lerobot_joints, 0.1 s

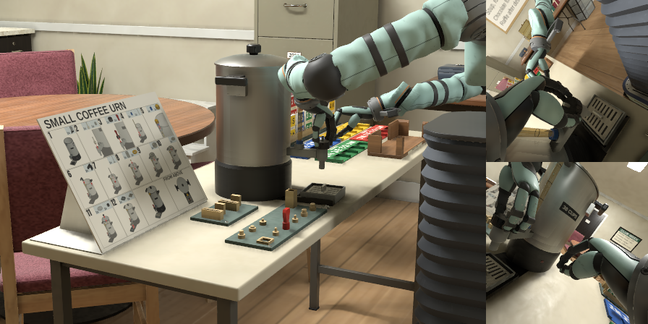R joints 23 45 -53 115 -3 -45 92, 452 -95 131, 38 38 -84, 86 18 47, 0, tips 12 40 103, 21 40 101, 2 41 102. L joints 56 39 -62 91 110 -70 -29, 430 42 145, 0 1 -100, 17 99 1, 35, tips 13 -17 104, 20 -63 105, 6 -65 105. Torso joints 309. Base. Camera -285 1744 548, 47 -85 -24, -88 -48 0
{"right_j1.pos": 22.7, "right_j2.pos": 45.0, "right_j3.pos": -53.2, "right_j4.pos": 114.7, "right_j5.pos": -3.4, "right_j6.pos": -45.0, "right_j7.pos": 91.8, "right_grip.pos": 0, "right_thumb_x.pos": 11.5, "right_thumb_y.pos": 40.2, "right_thumb_z.pos": 102.9, "right_index_x.pos": 21.3, "right_index_y.pos": 39.7, "right_index_z.pos": 101.4, "right_middle_x.pos": 1.9, "right_middle_y.pos": 40.9, "right_middle_z.pos": 102.0, "left_j1.pos": 56.3, "left_j2.pos": 38.9, "left_j3.pos": -61.7, "left_j4.pos": 91.3, "left_j5.pos": 110.2, "left_j6.pos": -70.1, "left_j7.pos": -29.3, "left_grip.pos": 43, "left_thumb_x.pos": 13.1, "left_thumb_y.pos": -16.6, "left_thumb_z.pos": 104.3, "left_index_x.pos": 19.8, "left_index_y.pos": -63.4, "left_index_z.pos": 105.2, "left_middle_x.pos": 5.6, "left_middle_y.pos": -64.6, "left_middle_z.pos": 105.5, "t1.pos": 309.1, "forward.pos": 0.0, "left.pos": 0.0, "turn_left.pos": 0.0}

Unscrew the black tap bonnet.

{"right_j1.pos": 22.6, "right_j2.pos": 44.9, "right_j3.pos": -53.2, "right_j4.pos": 114.6, "right_j5.pos": -3.6, "right_j6.pos": -44.8, "right_j7.pos": 91.8, "right_grip.pos": 0, "right_thumb_x.pos": 10.7, "right_thumb_y.pos": 35.6, "right_thumb_z.pos": 104.3, "right_index_x.pos": 21.0, "right_index_y.pos": 39.4, "right_index_z.pos": 101.1, "right_middle_x.pos": 0.5, "right_middle_y.pos": 42.0, "right_middle_z.pos": 103.1, "left_j1.pos": 53.2, "left_j2.pos": 42.4, "left_j3.pos": -62.3, "left_j4.pos": 100.8, "left_j5.pos": 88.6, "left_j6.pos": -60.4, "left_j7.pos": 0.0, "left_grip.pos": 35, "left_thumb_x.pos": 13.1, "left_thumb_y.pos": -21.6, "left_thumb_z.pos": 103.3, "left_index_x.pos": 19.8, "left_index_y.pos": -59.4, "left_index_z.pos": 105.2, "left_middle_x.pos": 5.6, "left_middle_y.pos": -58.6, "left_middle_z.pos": 104.5, "t1.pos": 309.7, "forward.pos": 0.0, "left.pos": 0.0, "turn_left.pos": 0.0}
